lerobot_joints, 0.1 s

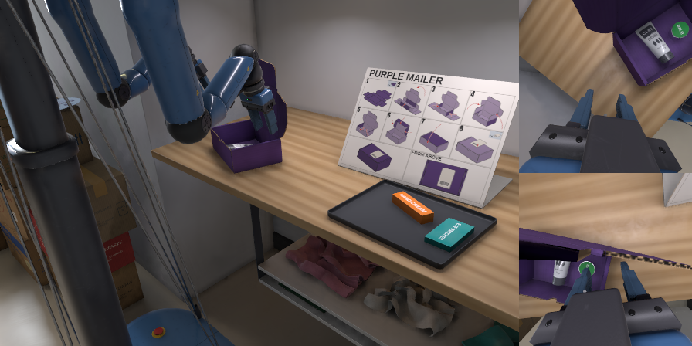R joints -25 5 105 -6 -96 23, 482 -55 126, 26 1 -97, 2 -100 -1, 54. L joints 19 8 106 21 -101 -78, 520 286 161, 31 -26 -92, -88 -45 -17, 44. Torso joints 781. Base. Camera -332 -992 559, 58 70 -43, 74 -67 -9
{"right_j1.pos": -24.9, "right_j2.pos": 5.2, "right_j3.pos": 105.1, "right_j4.pos": -5.8, "right_j5.pos": -96.5, "right_j6.pos": 22.6, "right_grip.pos": 58, "left_j1.pos": 19.1, "left_j2.pos": 8.2, "left_j3.pos": 105.8, "left_j4.pos": 20.5, "left_j5.pos": -100.6, "left_j6.pos": -77.6, "left_grip.pos": 47, "t1.pos": 780.5, "forward.pos": 0.0, "left.pos": 0.0, "turn_left.pos": 0.0}

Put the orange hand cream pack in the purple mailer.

{"right_j1.pos": -13.9, "right_j2.pos": 1.6, "right_j3.pos": 109.0, "right_j4.pos": -0.9, "right_j5.pos": -95.5, "right_j6.pos": 2.7, "right_grip.pos": 58, "left_j1.pos": 19.1, "left_j2.pos": 8.2, "left_j3.pos": 105.7, "left_j4.pos": 20.5, "left_j5.pos": -100.6, "left_j6.pos": -77.6, "left_grip.pos": 47, "t1.pos": 780.6, "forward.pos": 0.0, "left.pos": 0.0, "turn_left.pos": 0.0}
